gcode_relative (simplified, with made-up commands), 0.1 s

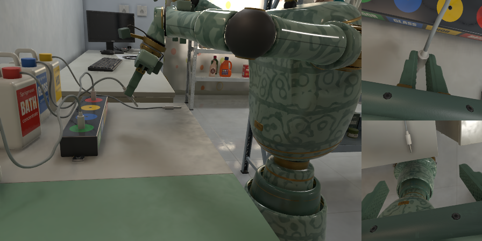R 422 -159 245, 0 0 -100, 0 -100 0, 110. L 606 57 112, 45 -3 -89, -8 -100 -1, 14. Camera 655 842 296, -23 -92 -32, -97 23 5

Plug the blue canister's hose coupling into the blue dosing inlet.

T2 G91 G1 X10.7 Y5.6 Z2.6 A-0.1 B-4.2 C0.2 S0.1
